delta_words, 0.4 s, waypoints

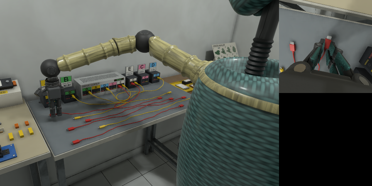R -394 547 920, 0 100 0, -49 0 87, 16. Base. Camera 598, 2 41 91, 100 -6 0

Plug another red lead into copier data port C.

R right 90 up 26 away 99 cw 28 close 16 B500500500
